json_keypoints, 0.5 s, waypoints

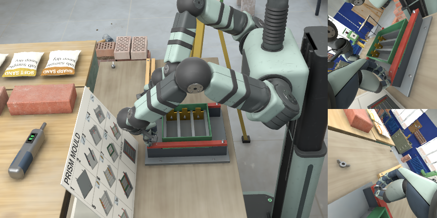R 453 -94 78, 0 0 -100, 38 -92 -1, 9, tips 10 28 104, 20 49 104, 4 50 105, -8 35 48. L 452 112 79, 1 -1 -100, 40 92 -1, 9, tips 14 -29 104, 20 -52 105, 5 -50 105, -8 -34 48. Base. Camera 346 1166 1065, 4 -78 -63, -100 -1 -5
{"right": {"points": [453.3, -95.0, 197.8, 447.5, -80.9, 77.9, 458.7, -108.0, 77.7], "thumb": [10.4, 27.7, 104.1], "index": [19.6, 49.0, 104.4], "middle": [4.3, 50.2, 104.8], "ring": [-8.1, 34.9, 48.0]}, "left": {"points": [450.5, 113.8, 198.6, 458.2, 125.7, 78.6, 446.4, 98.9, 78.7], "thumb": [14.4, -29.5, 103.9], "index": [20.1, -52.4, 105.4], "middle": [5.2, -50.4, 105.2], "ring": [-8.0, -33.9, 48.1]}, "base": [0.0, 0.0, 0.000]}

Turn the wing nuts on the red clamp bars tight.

{"right": {"points": [454.3, -92.1, 215.0, 448.5, -76.0, 95.1, 459.0, -107.3, 94.9], "thumb": [10.1, 25.5, 104.2], "index": [19.6, 51.7, 104.7], "middle": [4.2, 52.1, 104.5], "ring": [-8.1, 34.8, 48.1]}, "left": {"points": [450.7, 114.4, 215.5, 459.3, 128.4, 95.5, 444.2, 99.5, 95.5], "thumb": [15.2, -28.1, 104.0], "index": [20.3, -54.5, 104.8], "middle": [5.2, -51.4, 105.2], "ring": [-8.0, -33.9, 49.1]}, "base": [0.1, 0.1, 0.000]}
